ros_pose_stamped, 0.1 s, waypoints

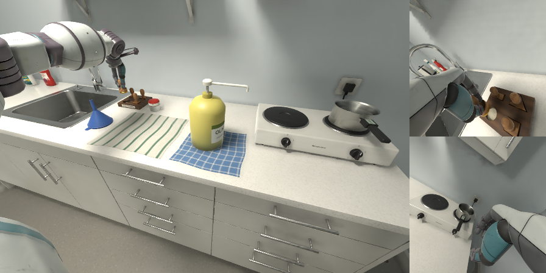R 701 -256 1216, 17 3 -99, 97 16 17, 39, tips 21 28 153, 30 88 155, 6 88 154. L 729 942 1038, -1 6 -100, -34 -94 -6, 6, tips 22 -46 152, 30 -73 154, 5 -71 154. Base. Head 34 36. Camera 229 49 1332, 68 45 -59, 55 -83 0
right_pose: {position: {x: 0.7005, y: -0.2561, z: 1.2159}, orientation: {x: 0.643, y: 0.761, z: 0.066, w: 0.055}}
right_gripper: {position: 0.0395}
right_thumb: {thumb_x: 0.0212, thumb_y: 0.0281, thumb_z: 0.1530}
right_index: {index_x: 0.0297, index_y: 0.0879, index_z: 0.1546}
right_middle: {middle_x: 0.0059, middle_y: 0.0880, middle_z: 0.1542}
left_pose: {position: {x: 0.7286, y: 0.9420, z: 1.0378}, orientation: {x: -0.984, y: 0.173, z: 0.011, w: 0.030}}
left_gripper: {position: 0.0061}
left_thumb: {thumb_x: 0.0218, thumb_y: -0.0457, thumb_z: 0.1521}
left_index: {index_x: 0.0297, index_y: -0.0731, index_z: 0.1540}
left_middle: {middle_x: 0.0054, middle_y: -0.0713, middle_z: 0.1540}
base: {forward: 0.0000, left: 0.0000, turn_left: 0.000}
head: {pan: 0.587, tilt: 0.626}

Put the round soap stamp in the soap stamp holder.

right_pose: {position: {x: 0.7009, y: -0.2559, z: 1.2154}, orientation: {x: 0.643, y: 0.761, z: 0.066, w: 0.053}}
right_gripper: {position: 0.0398}
right_thumb: {thumb_x: 0.0211, thumb_y: 0.0278, thumb_z: 0.1531}
right_index: {index_x: 0.0297, index_y: 0.0881, index_z: 0.1547}
right_middle: {middle_x: 0.0060, middle_y: 0.0887, middle_z: 0.1540}
left_pose: {position: {x: 0.7284, y: 0.9430, z: 0.9975}, orientation: {x: -0.984, y: 0.172, z: 0.012, w: 0.032}}
left_gripper: {position: 0.0000}
left_thumb: {thumb_x: 0.0220, thumb_y: -0.0540, thumb_z: 0.1495}
left_index: {index_x: 0.0301, index_y: -0.0683, index_z: 0.1523}
left_middle: {middle_x: 0.0058, middle_y: -0.0672, middle_z: 0.1523}
